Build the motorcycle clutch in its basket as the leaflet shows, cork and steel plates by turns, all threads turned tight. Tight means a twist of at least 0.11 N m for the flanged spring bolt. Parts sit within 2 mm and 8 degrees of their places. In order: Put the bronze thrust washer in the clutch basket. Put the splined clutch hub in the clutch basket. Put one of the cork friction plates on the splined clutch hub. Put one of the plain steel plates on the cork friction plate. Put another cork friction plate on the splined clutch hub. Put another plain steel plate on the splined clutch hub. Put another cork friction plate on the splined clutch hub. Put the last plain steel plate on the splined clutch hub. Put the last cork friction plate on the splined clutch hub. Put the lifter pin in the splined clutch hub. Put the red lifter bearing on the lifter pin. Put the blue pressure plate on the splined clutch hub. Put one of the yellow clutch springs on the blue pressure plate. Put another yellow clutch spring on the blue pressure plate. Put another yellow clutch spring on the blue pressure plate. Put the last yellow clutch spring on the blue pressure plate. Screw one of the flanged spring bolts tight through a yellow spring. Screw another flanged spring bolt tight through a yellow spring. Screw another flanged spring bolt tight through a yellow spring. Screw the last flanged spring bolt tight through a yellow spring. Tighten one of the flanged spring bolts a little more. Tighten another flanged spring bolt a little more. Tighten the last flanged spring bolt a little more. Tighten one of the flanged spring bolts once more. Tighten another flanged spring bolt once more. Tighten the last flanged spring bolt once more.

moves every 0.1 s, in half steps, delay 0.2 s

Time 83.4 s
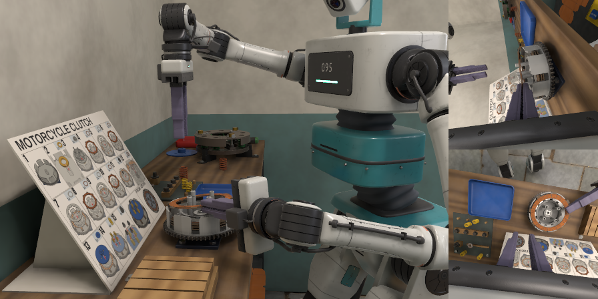C511 R475539495500600500489500401026e494484567 L491569457442515580509599488002e603572411

hold
hold
hold
hold
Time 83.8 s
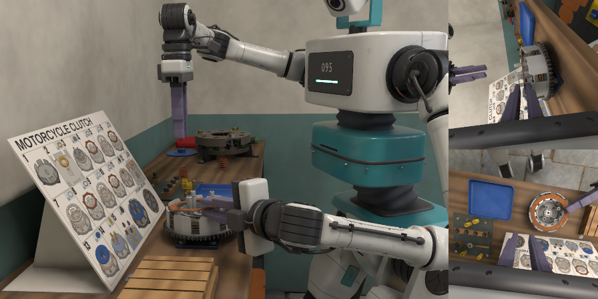C511 R475539495500600500489500401026e494484567 L491569457442515580509599488013e603572411

hold
L510498487
L520494472
L531490456497500503500
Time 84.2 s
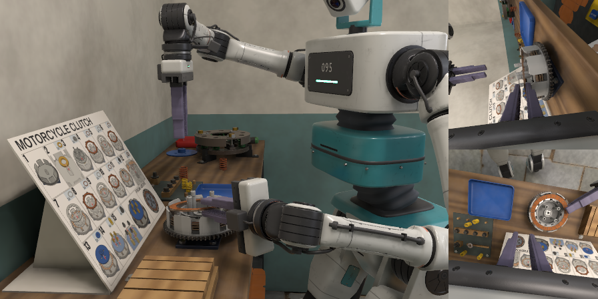C511 R475539495500600500489500401026e494484567 L491569457442515580509599488013e603572411

L538486449491504507527
L539480453473512523500
L534472460455520540500
L530464463448524548500
